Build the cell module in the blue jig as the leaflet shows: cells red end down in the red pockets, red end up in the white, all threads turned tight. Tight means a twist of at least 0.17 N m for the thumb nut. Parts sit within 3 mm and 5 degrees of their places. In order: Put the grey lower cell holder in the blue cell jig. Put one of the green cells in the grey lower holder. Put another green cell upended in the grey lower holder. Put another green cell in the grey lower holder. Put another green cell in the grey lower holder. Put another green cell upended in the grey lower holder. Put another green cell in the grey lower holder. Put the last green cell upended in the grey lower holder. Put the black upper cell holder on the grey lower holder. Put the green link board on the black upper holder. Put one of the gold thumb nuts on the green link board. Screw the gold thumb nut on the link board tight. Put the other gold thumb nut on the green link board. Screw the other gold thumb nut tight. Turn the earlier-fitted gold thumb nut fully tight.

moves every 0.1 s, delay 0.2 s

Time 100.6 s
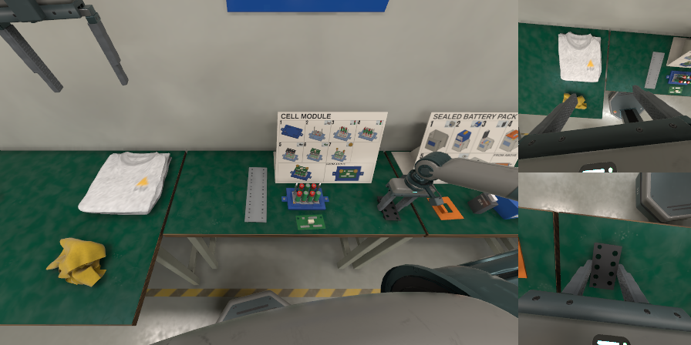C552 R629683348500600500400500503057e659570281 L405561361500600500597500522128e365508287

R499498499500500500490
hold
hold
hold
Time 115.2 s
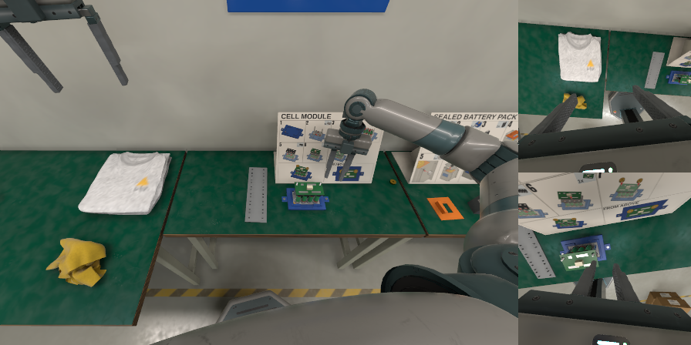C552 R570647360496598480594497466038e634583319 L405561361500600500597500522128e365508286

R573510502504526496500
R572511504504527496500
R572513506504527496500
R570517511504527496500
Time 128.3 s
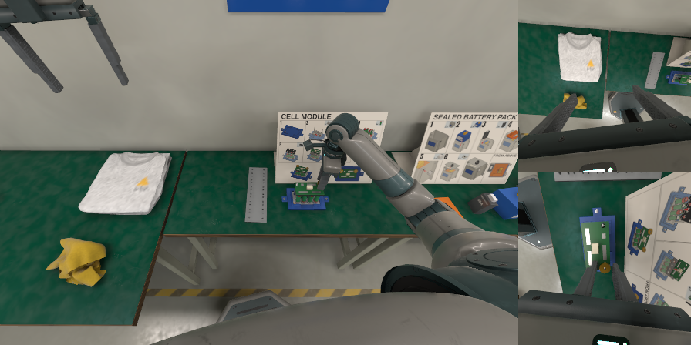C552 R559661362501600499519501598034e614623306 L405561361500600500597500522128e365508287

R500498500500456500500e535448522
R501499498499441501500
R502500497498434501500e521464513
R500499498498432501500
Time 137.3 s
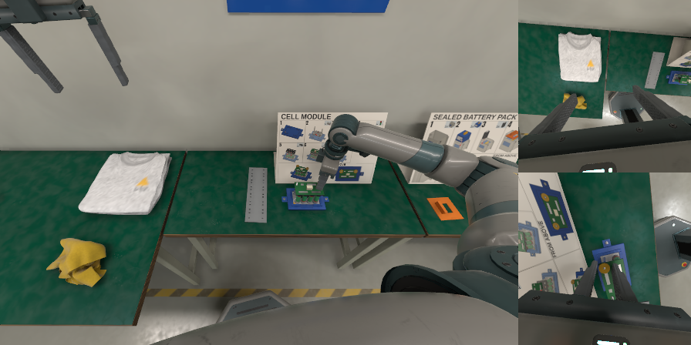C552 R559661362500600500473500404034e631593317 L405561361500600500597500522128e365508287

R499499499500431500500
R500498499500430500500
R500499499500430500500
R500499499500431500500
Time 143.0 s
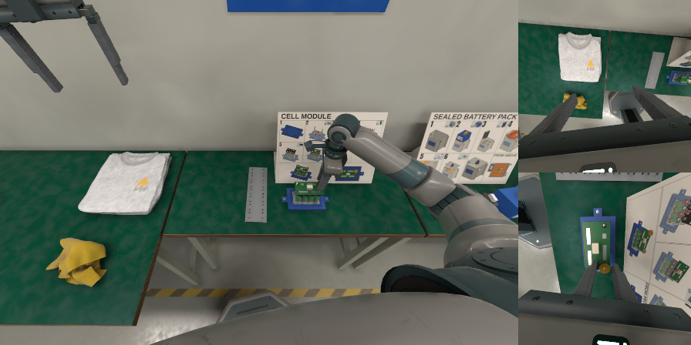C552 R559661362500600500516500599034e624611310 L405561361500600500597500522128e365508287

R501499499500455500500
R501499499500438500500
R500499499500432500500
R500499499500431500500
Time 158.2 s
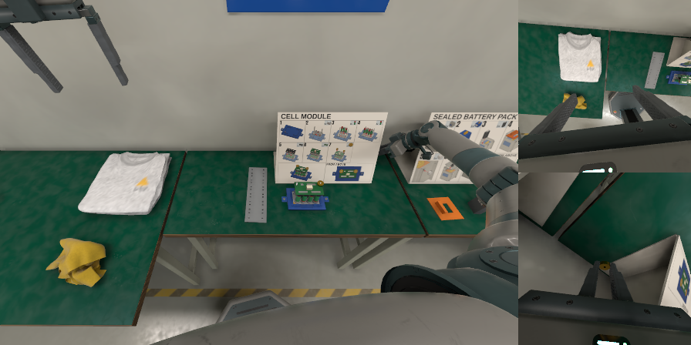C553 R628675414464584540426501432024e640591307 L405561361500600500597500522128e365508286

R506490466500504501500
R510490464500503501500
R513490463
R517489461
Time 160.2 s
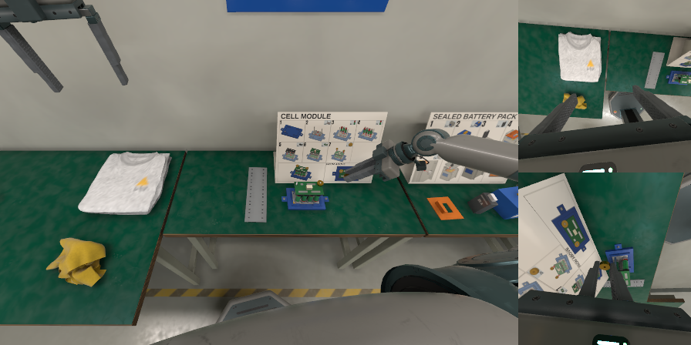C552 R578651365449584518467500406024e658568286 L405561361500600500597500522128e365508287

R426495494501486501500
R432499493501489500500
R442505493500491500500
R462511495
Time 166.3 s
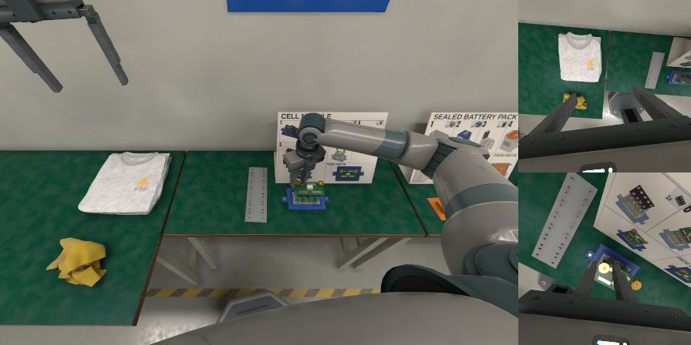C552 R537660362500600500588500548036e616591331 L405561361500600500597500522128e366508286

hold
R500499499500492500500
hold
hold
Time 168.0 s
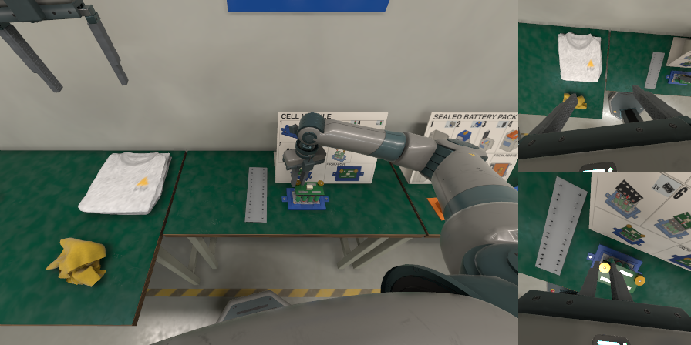C552 R536660362500600500597500524024e616593331 L405561361500600500597500522128e365508286

R500500499501566500500
R500500499501566501500
R501500499501565501500
R501500499500565500500
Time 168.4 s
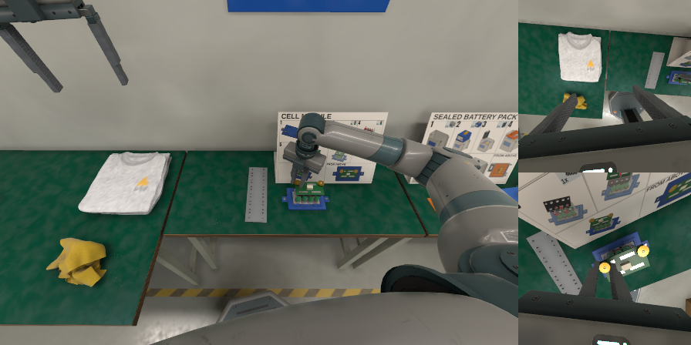C552 R536660362500600500578500438024e615598329 L405561361500600500597500522128e366508286

R501500498500565500500
R500500498500566500500
R500500498500566500500
R500500498500566500500
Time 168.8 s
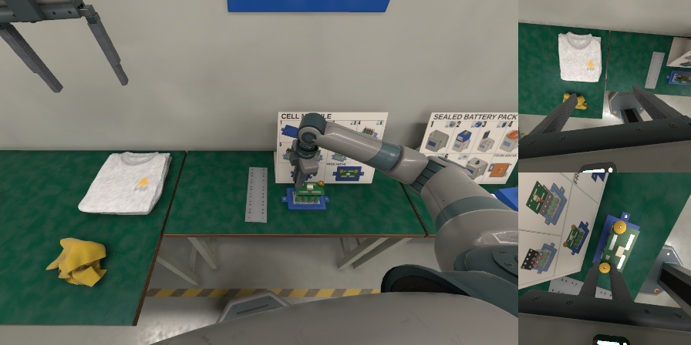C552 R536660362500600500509500400024e613604326 L405561361500600500597500522128e366508286

R501500499500565500500
R501500499500565500500
R500500499500565500500
R500500498500566500500
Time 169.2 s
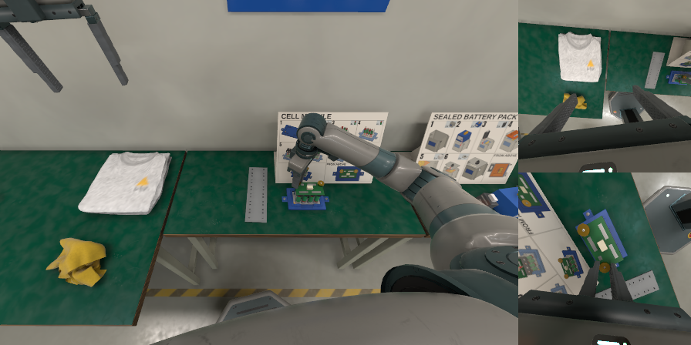C552 R536660362500600500433500425024e610610323 L405561361500600500597500522128e366508286

R500500498500566500500
R500500498500565500500
R500500498500565500500e482520490
R500500498500565500500e488513494
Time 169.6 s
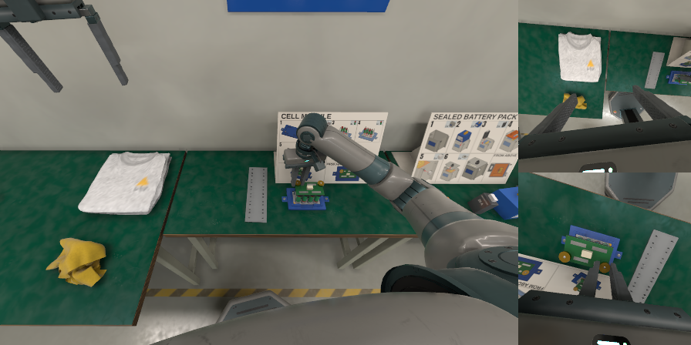C552 R536660362500600500401500487024e606618319 L405561361500600500597500522128e366508286

R499500498500565500500e494505498
R499500498500565500500e497502501
R499500498500565500500e498500501
R499500499500562500500e499500501
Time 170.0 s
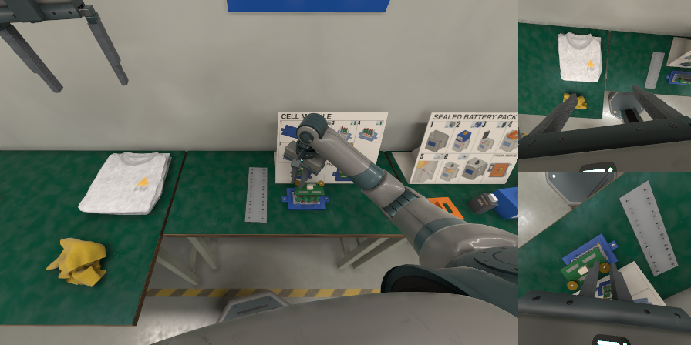C552 R537660362500600500422500563024e601624316 L405561361500600500597500522128e366508286

R499500499500543500500
hold
R499500499501506500500
hold
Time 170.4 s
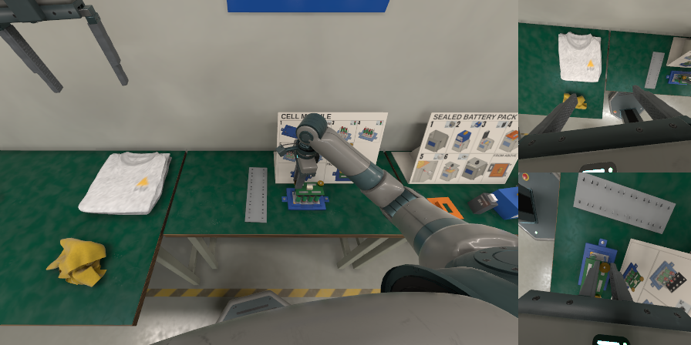C552 R537660362500600500495500600024e601624316 L405561361500600500597500522128e365508287

hold
hold
R500499499500500500500
hold
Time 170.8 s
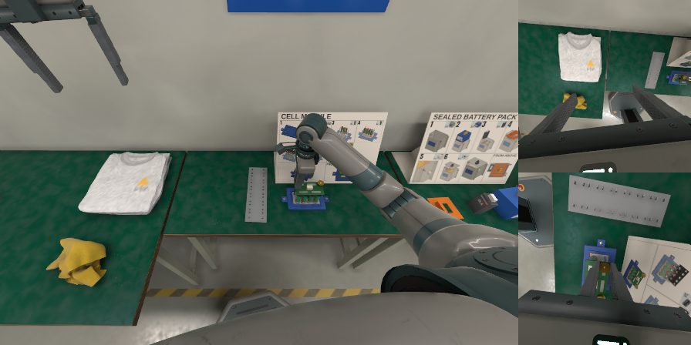C552 R537660362500600500501500600024e601624316 L405561361500600500597500522128e366508287

hold
hold
R500499499500500500511
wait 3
R500499499500498500500
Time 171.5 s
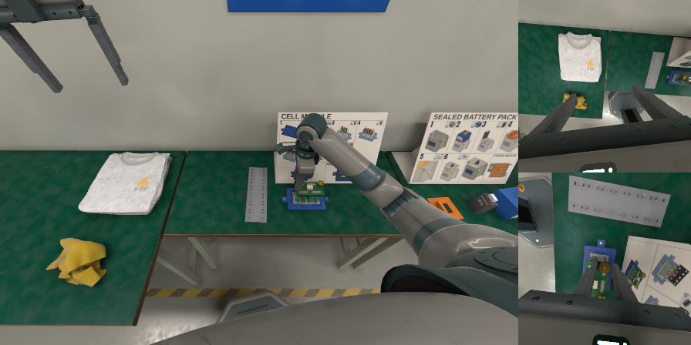C552 R537660362500600500501500600035e601624316 L405561361500600500597500522128e366508286

R499499500501480500500e518476513
R500500500501457500500e528461521
R501500499500440500500
R501500498499434501500
R500499498499432501500
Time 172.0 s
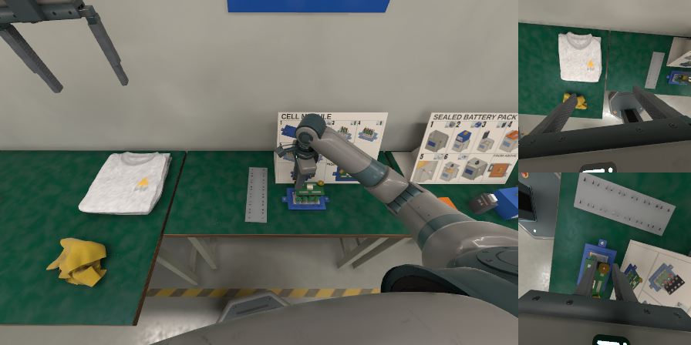C552 R536660362501600501488500599035e605618320 L405561361500600500597500522128e366508287

R501498499499432500500
R500499499499432500500
R501499499499432500500
R500499499500432500500e507479510
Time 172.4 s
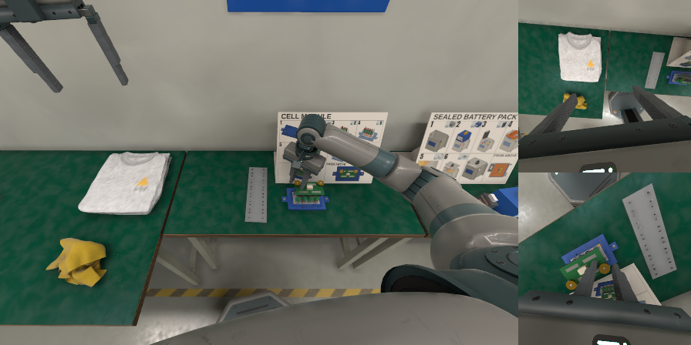C552 R536661362500600500414500550035e611609324 L405561361500600500597500522128e365508286

R500499499500432500500
R500499499500432500500
R500499499499432500500
R501499499499432500500
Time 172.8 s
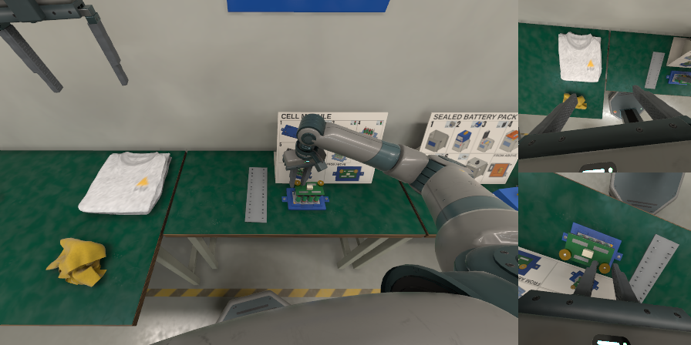C552 R536661362500600500405500469035e614601327 L405561361500600500597500522128e366508286

R501498499500432500500
R500499499500432500500
R500499499500432500500
R500499499500432500500
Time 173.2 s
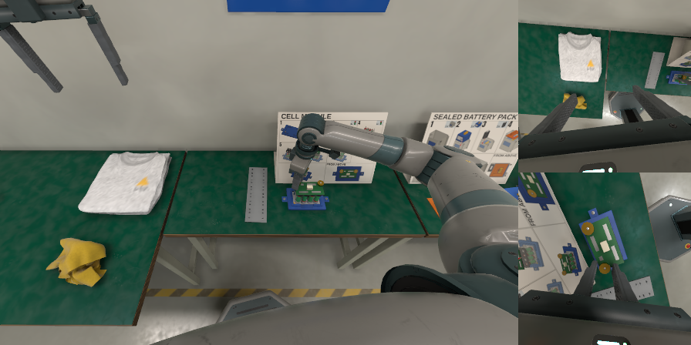C552 R536661362500600500461500408035e615596330 L405561361500600500597500522128e366508286

R500499499500432500500
R500499499500432500500
R500499499500432500500
R500498499500432500500
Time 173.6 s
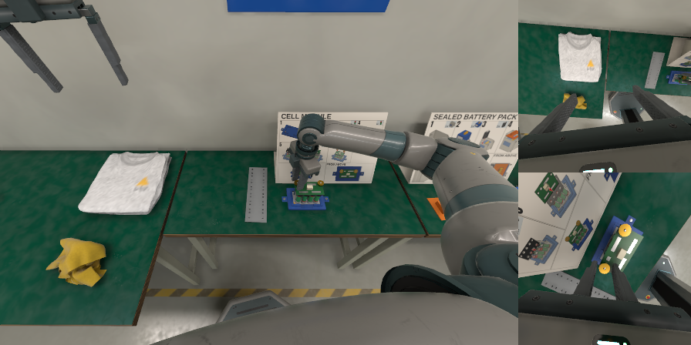C552 R536661362500600500543500410035e616591332 L405561361500600500597500522128e366508286

R500499499500431500500
R500499499500431500500e500486506
R500499499499432500500
R500499499499432500500
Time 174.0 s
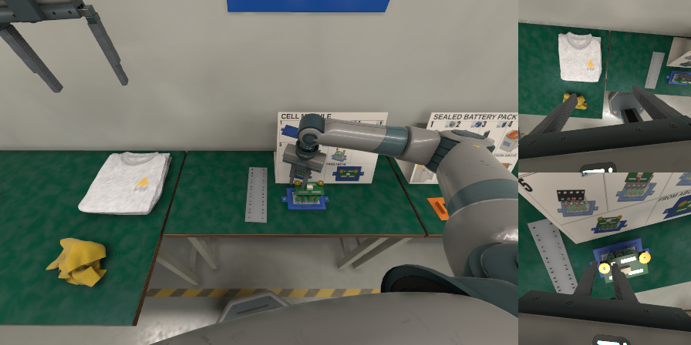C552 R536661362500600500596500472035e617587333 L405561361500600500597500522128e365508286

R500499499500434500500
R500499499500451501500
R500499499500474501500
R500499499500491500500
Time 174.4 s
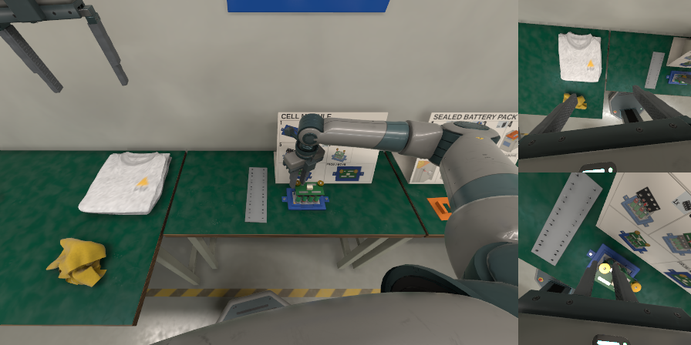C552 R536661362500600500584500554035e617582335 L405561361500600500597500522128e366508286

hold
hold
R500499499500501500466
hold
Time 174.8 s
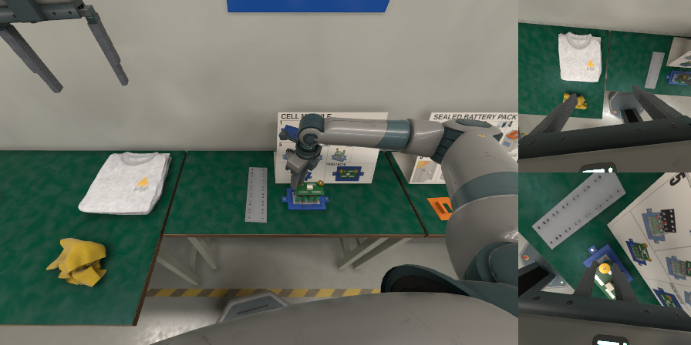C552 R536661362500600500570500572035e617581335 L405561361500600500597500522128e365508286

hold
hold
R501499499500501500500
R501499499500517500500
R501499499500538500500
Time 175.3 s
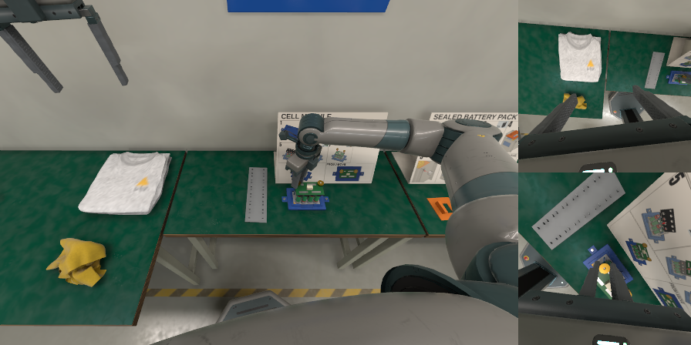C552 R536661362500600500570500571023e617581335 L405561361500600500597500522128e365508286

R500499499500555500500
R500499499500561500500
R500499499500563500500
R500499498500563500500e498508498
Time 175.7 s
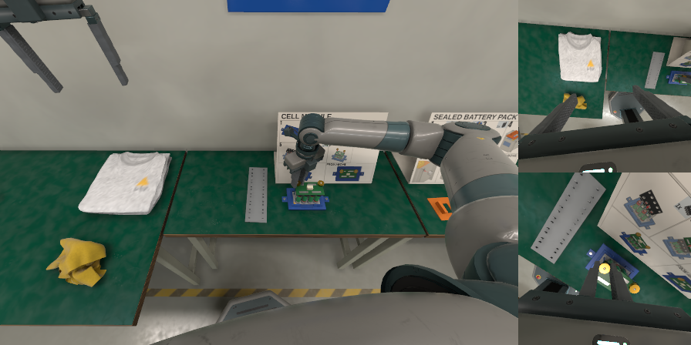C552 R536661362500600500591500540023e617583334 L405561361500600500597500522128e366508286

R500499498500563500500
R500499498500563500500
R500499499500563500500
R500499499500563500500
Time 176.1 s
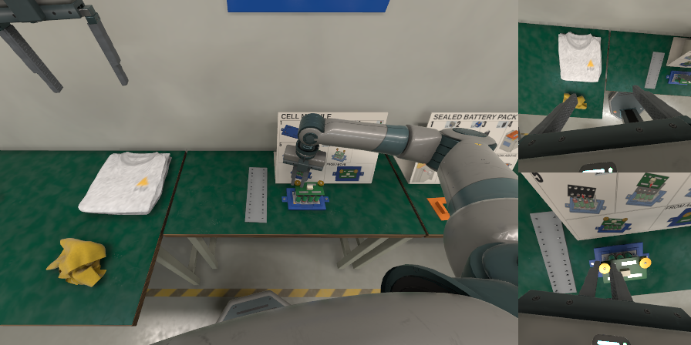C552 R536661362500600500596500474023e617586333 L405561361500600500597500522128e365508286

R500499499500563500500
R499499499500563500500
R499499499500563500500
R499499499500563500500
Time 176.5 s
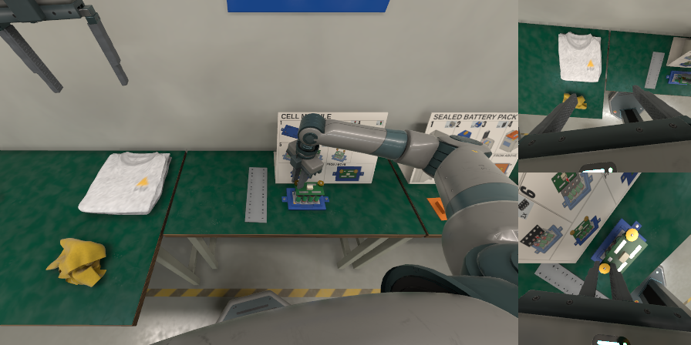C552 R536661362500600500550500413023e616591331 L405561361500600500597500522128e365508286

R500499499500563500500
R500499499500563500500
R500499499500563500500
R500499498500563500500
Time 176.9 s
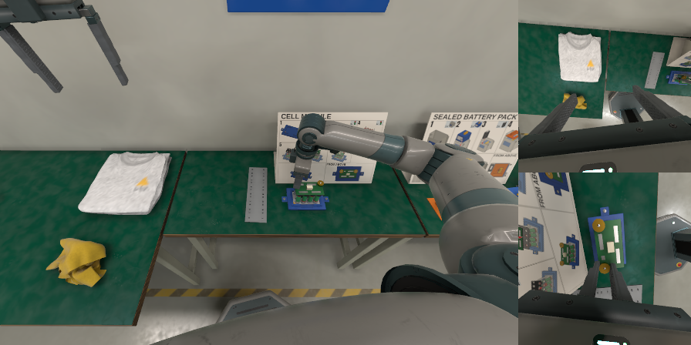C552 R536661362500600500474500403023e615596329 L405561361500600500597500522128e365508286

R500499499500563500500e495512496
R500500499500563500500
R500500499500563500500
R500500499500563500500
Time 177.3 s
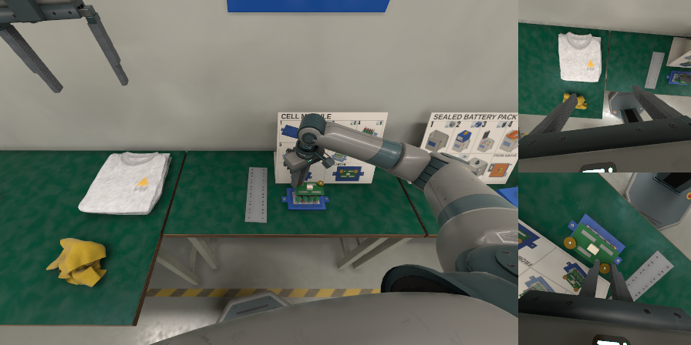C552 R536661362500600500409500459023e614601327 L405561361500600500597500522128e365508286

R500500499500563500500
R500500498500563500500
R500500498500563500500
R500500498500563500500
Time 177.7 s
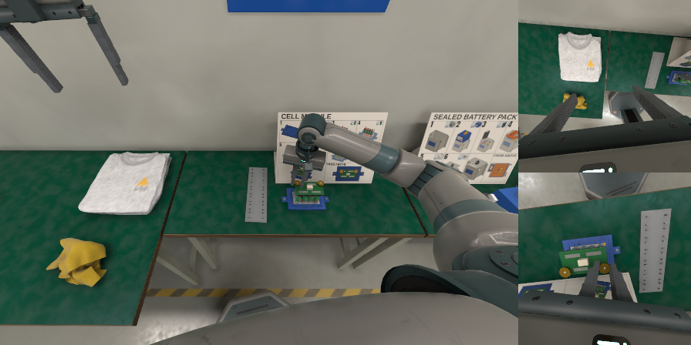C552 R536661362500600500403500526023e612606325 L405561361500600500597500522128e366508286

R500500498500563500500
R500500499500561500500
R500500499500545500500e490513494
R500500499500524500500
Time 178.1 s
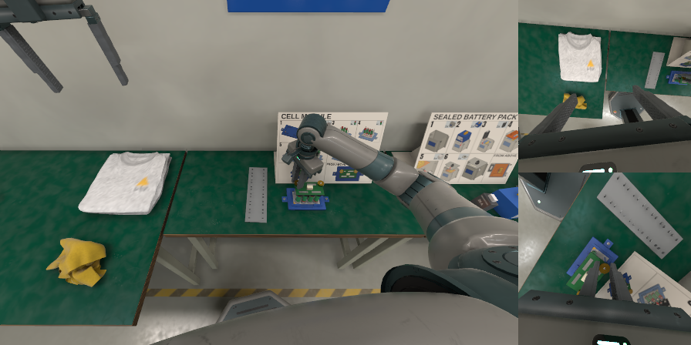C552 R536661362500600500450500586023e609614321 L405561361500600500597500522128e366508286

hold
hold
hold
R500500499500500500511
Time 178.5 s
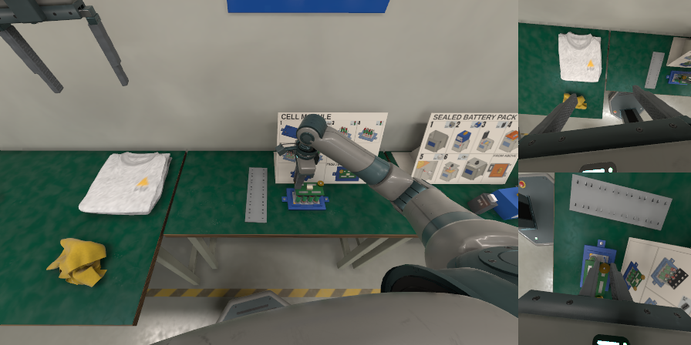C552 R536661362500600500497500600023e606617319 L405561361500600500597500522128e365508287

hold
hold
hold
R500498499500498500500
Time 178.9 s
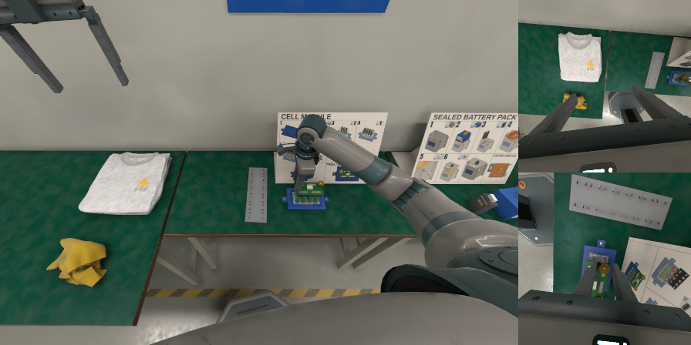C552 R536661362500600500497500600034e606617319 L405561361500600500597500522128e365508286

R500498499500481500500
R501499499500458500500
R501499499500440500500
R501499499500433500500
R500499499500432500500
